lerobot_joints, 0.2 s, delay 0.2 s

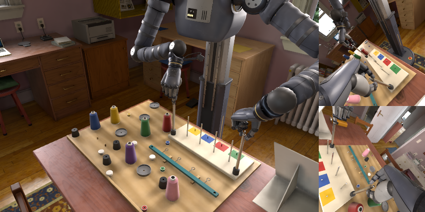R joints 17 19 -72 127 -6 -90 51, 314 33 220, 0 0 -100, 91 41 0, 6, tips 14 31 124, 16 62 125, 6 43 67, -10 41 60, -22 40 54. L joints 5 64 -18 97 99 -87 -99, 352 367 220, 0 1 -100, 34 94 0, 4, tips 16 -33 123, 16 -60 126, 7 -44 64, -10 -41 58, -22 -40 53. Torso joints 873. Base. Camera 1048 582 746, -65 -56 -52, -65 76 -1
{"right_j1.pos": 17.5, "right_j2.pos": 18.8, "right_j3.pos": -71.9, "right_j4.pos": 126.6, "right_j5.pos": -5.9, "right_j6.pos": -89.8, "right_j7.pos": 50.9, "right_grip.pos": 7, "right_thumb_x.pos": 14.0, "right_thumb_y.pos": 30.9, "right_thumb_z.pos": 123.9, "right_index_x.pos": 15.7, "right_index_y.pos": 61.9, "right_index_z.pos": 124.8, "right_middle_x.pos": 6.5, "right_middle_y.pos": 42.7, "right_middle_z.pos": 67.4, "right_ring_x.pos": -9.9, "right_ring_y.pos": 41.4, "right_ring_z.pos": 59.9, "right_little_x.pos": -22.0, "right_little_y.pos": 40.3, "right_little_z.pos": 53.9, "left_j1.pos": 4.9, "left_j2.pos": 64.0, "left_j3.pos": -18.3, "left_j4.pos": 97.2, "left_j5.pos": 99.0, "left_j6.pos": -86.6, "left_j7.pos": -98.9, "left_grip.pos": 4, "left_thumb_x.pos": 15.6, "left_thumb_y.pos": -33.3, "left_thumb_z.pos": 123.5, "left_index_x.pos": 16.4, "left_index_y.pos": -60.1, "left_index_z.pos": 125.6, "left_middle_x.pos": 6.6, "left_middle_y.pos": -43.8, "left_middle_z.pos": 64.2, "left_ring_x.pos": -9.8, "left_ring_y.pos": -41.0, "left_ring_z.pos": 57.9, "left_little_x.pos": -21.8, "left_little_y.pos": -40.0, "left_little_z.pos": 52.8, "t1.pos": 873.1, "forward.pos": 0.0, "left.pos": 0.0, "turn_left.pos": 0.0}

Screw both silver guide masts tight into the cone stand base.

{"right_j1.pos": 34.1, "right_j2.pos": 30.0, "right_j3.pos": -76.2, "right_j4.pos": 123.8, "right_j5.pos": 31.5, "right_j6.pos": -64.4, "right_j7.pos": 15.8, "right_grip.pos": 7, "right_thumb_x.pos": 14.6, "right_thumb_y.pos": 30.9, "right_thumb_z.pos": 123.9, "right_index_x.pos": 15.1, "right_index_y.pos": 62.3, "right_index_z.pos": 124.8, "right_middle_x.pos": 6.5, "right_middle_y.pos": 43.6, "right_middle_z.pos": 73.1, "right_ring_x.pos": -9.8, "right_ring_y.pos": 40.3, "right_ring_z.pos": 65.8, "right_little_x.pos": -21.5, "right_little_y.pos": 39.5, "right_little_z.pos": 58.9, "left_j1.pos": -27.2, "left_j2.pos": 69.5, "left_j3.pos": 4.6, "left_j4.pos": 108.6, "left_j5.pos": 98.6, "left_j6.pos": -53.9, "left_j7.pos": -65.1, "left_grip.pos": 3, "left_thumb_x.pos": 15.6, "left_thumb_y.pos": -33.8, "left_thumb_z.pos": 123.4, "left_index_x.pos": 16.4, "left_index_y.pos": -58.9, "left_index_z.pos": 125.5, "left_middle_x.pos": 6.6, "left_middle_y.pos": -43.7, "left_middle_z.pos": 64.3, "left_ring_x.pos": -9.9, "left_ring_y.pos": -41.4, "left_ring_z.pos": 57.9, "left_little_x.pos": -21.0, "left_little_y.pos": -40.6, "left_little_z.pos": 52.6, "t1.pos": 873.8, "forward.pos": 0.1, "left.pos": 0.0, "turn_left.pos": 0.0}
